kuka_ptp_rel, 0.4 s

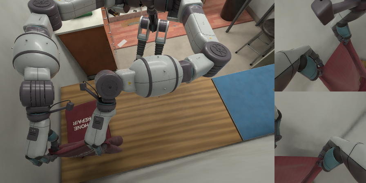R joints 135 27 -100 64 -108 52 -137, 1043 -130 1219, 26 2 -96, 96 6 27, 0, tips 21 51 152, 28 71 154, 6 70 153. L joints 125 25 -80 81 49 -77 60, 954 35 1218, 26 3 -97, -96 -7 -26, 1, tips 20 -49 152, 32 -70 154, 6 -71 155. Torso joints 432. Base. Camera 947 209 1801, -37 -16 -92, -28 96 -5

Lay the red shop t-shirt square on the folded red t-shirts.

R: PTP_REL {A1 -2.45, A2 -3.29, A3 1.73, A4 -11.57, A5 5.38, A6 -4.03, A7 -11.88}
L: PTP_REL {A1 0.11, A2 -5.79, A3 -1.06, A4 -7.77, A5 -2.51, A6 1.10, A7 1.16}
L: GRIP(0.6)
